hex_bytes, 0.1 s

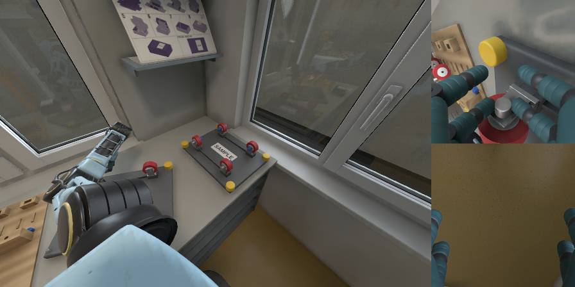R 329 693 -232, 0 100 0, 57 -1 82, 112, tips 19 -66 131, 19 66 131, -19 66 131, -19 -66 131. L -548 524 421, -60 69 -40, 69 70 15, 27, tips 19 21 131, 19 -22 131, -19 -15 130, -19 16 130. Base. Head 44 41. Camera 1266, 0 65 76, 100 0 0

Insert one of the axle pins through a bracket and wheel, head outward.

8008008008008008000008008008008008008008008008008008008007FC7F77F6800800800B7380081A8008007DE7FD8007DD801800812801800800800800800
